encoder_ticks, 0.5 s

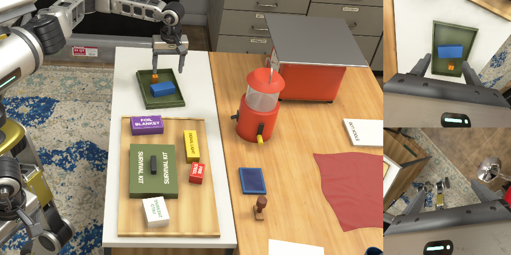R joints -32 128 33 120 116 -71 46, 370 -264 199, 0 0 -100, 0 -100 0, 110. L joints 111 112 -108 100 -97 93 -62, 241 579 105, 0 0 -100, -77 -63 0, 75. Torso joints 427. Base. Camera 926 -723 1162, -30 69 -66, 87 48 11
1681,3505,2425,3409,3367,1243,2575,110,3310,3326,821,3188,941,3108,1345,75,427,0,0,2048

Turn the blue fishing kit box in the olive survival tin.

1681,3505,2425,3409,3367,1243,2575,110,3251,3258,789,3232,844,3132,1512,87,427,0,0,2048
